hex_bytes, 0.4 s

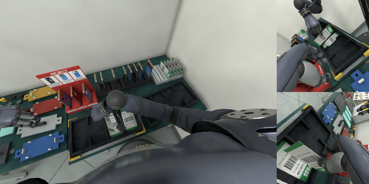R -179 540 179, -3 96 28, -93 7 -35, 0, tips 15 43 124, 17 53 125, 6 45 63, -10 42 56, -22 42 51. L -475 463 117, 16 99 6, -97 17 -18, 28, tips 15 -26 125, 23 -68 125, 6 -68 125, -10 -40 66, -21 -39 60. Base. Camera 675, 0 85 52, 100 0 0

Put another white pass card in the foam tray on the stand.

899A277FB8177FE7FEFEB800800800800800800800800800800800800800800800800800800800800800B58800800800800800800800800800800800800800800800800800800
